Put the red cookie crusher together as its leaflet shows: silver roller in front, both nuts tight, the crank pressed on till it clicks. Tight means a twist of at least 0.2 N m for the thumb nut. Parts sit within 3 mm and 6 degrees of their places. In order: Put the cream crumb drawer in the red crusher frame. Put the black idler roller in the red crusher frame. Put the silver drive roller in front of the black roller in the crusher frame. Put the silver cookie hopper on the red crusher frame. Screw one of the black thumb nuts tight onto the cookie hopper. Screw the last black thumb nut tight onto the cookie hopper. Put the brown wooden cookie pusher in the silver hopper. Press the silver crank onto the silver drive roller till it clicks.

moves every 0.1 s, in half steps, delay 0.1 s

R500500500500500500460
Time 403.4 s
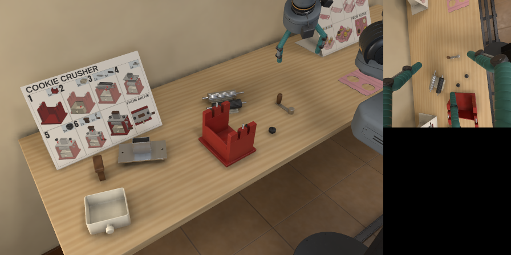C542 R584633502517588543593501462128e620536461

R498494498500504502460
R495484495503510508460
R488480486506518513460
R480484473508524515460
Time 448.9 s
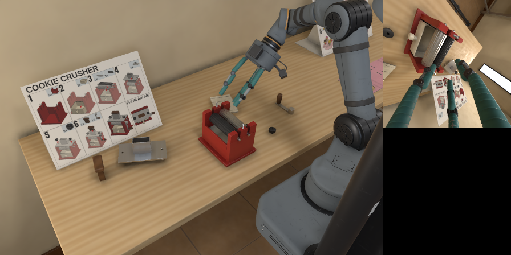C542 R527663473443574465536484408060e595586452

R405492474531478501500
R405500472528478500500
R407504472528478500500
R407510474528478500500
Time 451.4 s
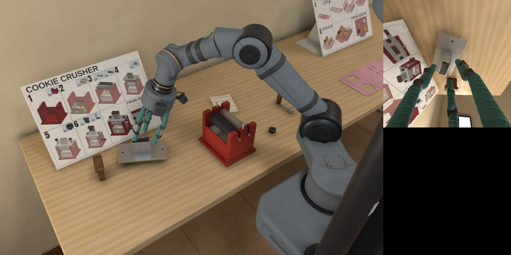C542 R457689453467594495587529460060e535599441

R486538498
R488534500
R492526499
R496514501
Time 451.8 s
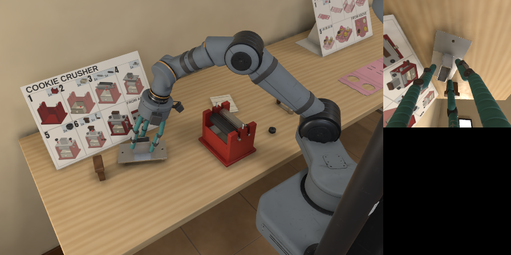C542 R454697453467594495587529460060e531603441

hold
R500500500
R500500500500500500471
R500500500
hold
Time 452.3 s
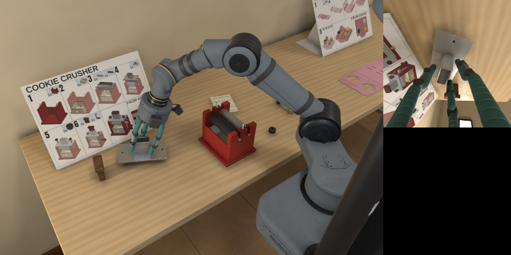C542 R454699453467594495587529460060e530604441

hold
hold
hold
hold
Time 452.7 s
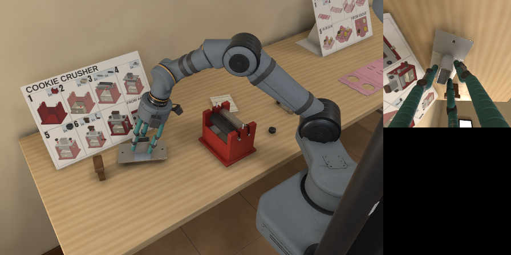C542 R454699453466594495587529460046e530604441

hold
hold
hold
R500496500
R500480500
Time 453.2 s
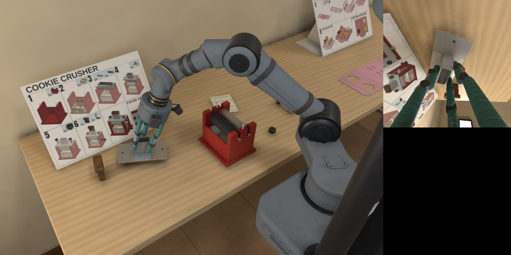C542 R454699453466594495587529460041e530604441

R500462500
R500460500
R500470498
R500484500
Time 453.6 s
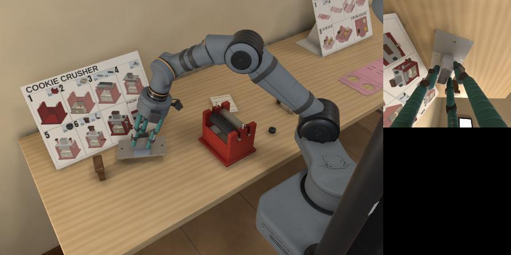C542 R454693453467594495587529460041e531602441

hold
hold
hold
R502476500500508502500
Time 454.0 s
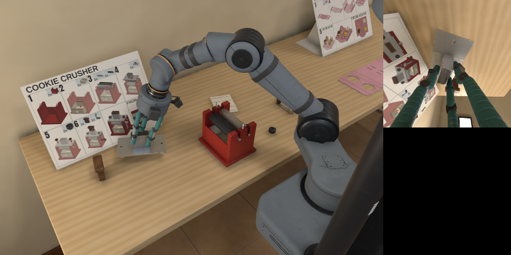C542 R454691453467594495587529460041e531601441

R509452503500516502500
R525428504500524500500
R544416507500530498500
R560416511500532498500
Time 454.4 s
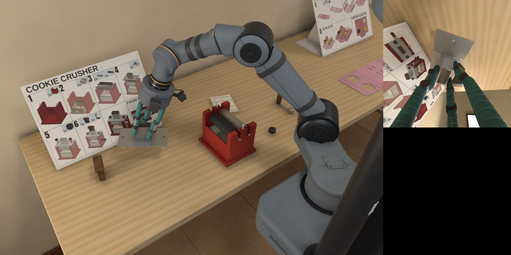C542 R457680454466594500580529448041e536596439

R573424513500534500500
R583434515500536500500
R592442516498536498500
R596450515498534498500
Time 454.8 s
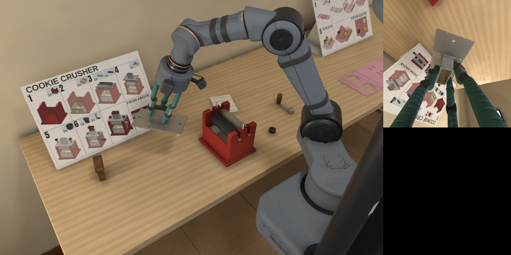C542 R473665457467594509564530430041e551585435

R600458517500534498500
R602464518500534498500
R602470516498534498500
R604478518498536498500
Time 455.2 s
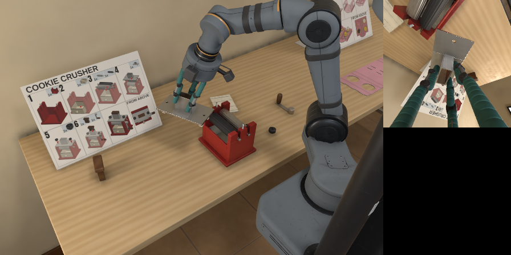C542 R494656461470594517544529415041e570579431

R606486518500536498500
R606498518500534498500
R602508516500532498500
R585522515499530496500
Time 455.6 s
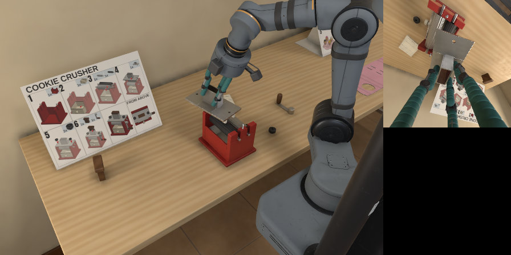C542 R516654465475594524521529407041e587576427

R562532510499524496500
R533532505500516498500
R514524502498510500500
R504512499498506500500
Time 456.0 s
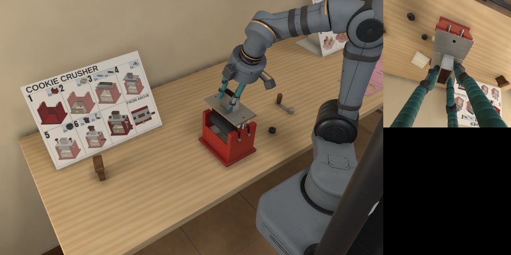C542 R527660467480594527507529405041e595575424

R502504500
hold
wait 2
R500504500502500498500
R500510498
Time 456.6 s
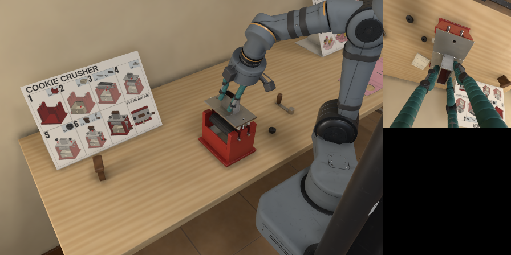C542 R528662467480594527505528404041e595575424

R500514498
R500514500
R502514500
R500514500
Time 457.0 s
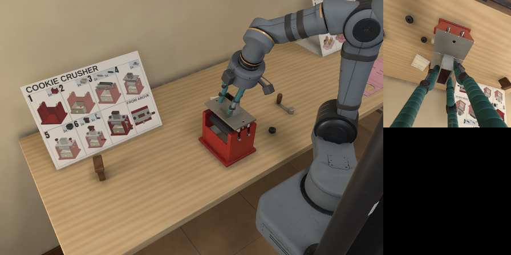C542 R527665467481594528505529404041e593575425

R500514500
R500514498
R502514498
R500512500
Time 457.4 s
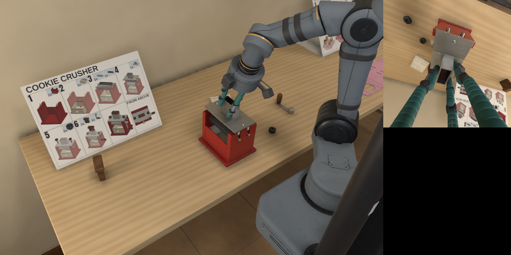C542 R527668467481594528505529404041e592575426

R500506500
hold
hold
R500500500500500500515
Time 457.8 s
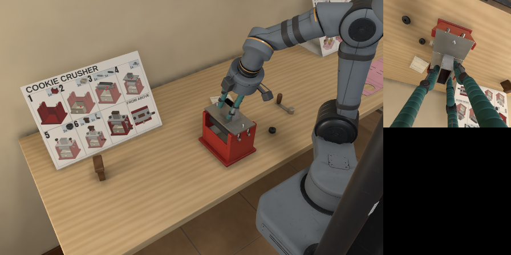C542 R527670467481594528505529405041e591576426

hold
hold
hold
hold
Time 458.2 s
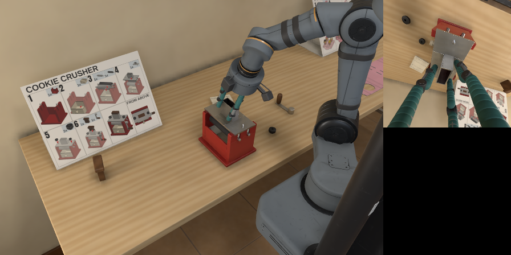C542 R527670467481594528505529405056e591576426

hold
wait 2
R505478493
R510454486
R518428483498500498500
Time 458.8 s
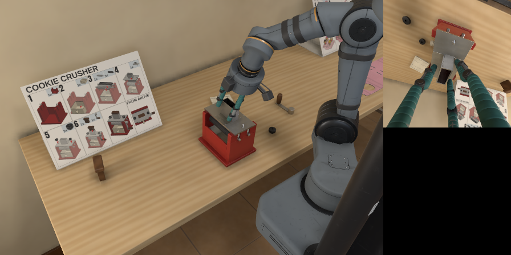C542 R528668466481594528505529405056e593575425

R525418490495500497486
R540444522491500493500
R553486556489500492500
R556530574488502490500
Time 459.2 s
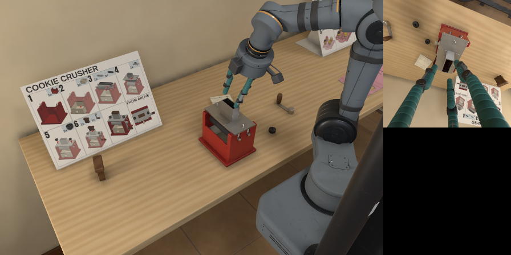C542 R533654466483595525506526404050e599575422

R550558573488502490500
R541576564489502492500
R535586557489500492500e473520559
R530594548491500491500
